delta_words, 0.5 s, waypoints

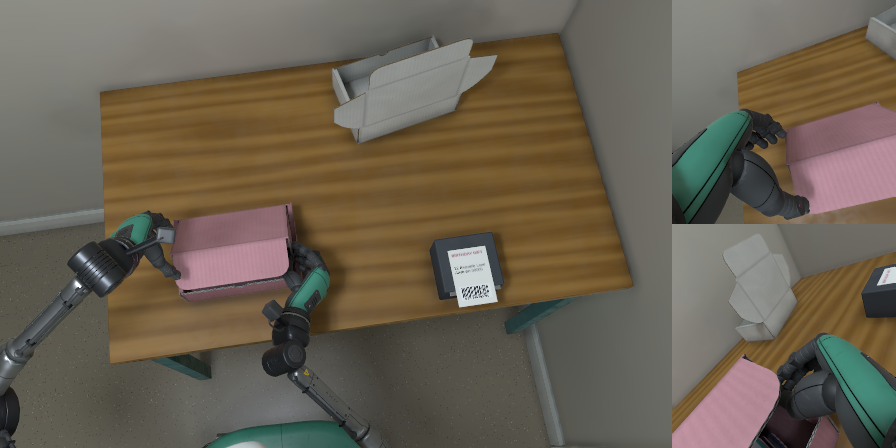R -85 1192 339, -42 42 80, 88 1 47, 0, tips 15 39 124, 21 54 125, 4 52 125, -13 49 121, -27 49 110. L -292 1082 310, 33 94 -9, 30 -20 -93, 79, tips 15 0 124, 21 -93 125, 4 -94 125, -12 -94 122, -27 -95 107. Base. Camera 2111, 0 95 31, 100 0 0

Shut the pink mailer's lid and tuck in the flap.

R down 1 tipaway 0 open 1t501514495i499489496m500496498r500500500l500500500 L right 61 down 14 away 22 tipnear 8 cw 14 tipleft 13 open 1t500500500m500500500r500500500l500500501 B500500500
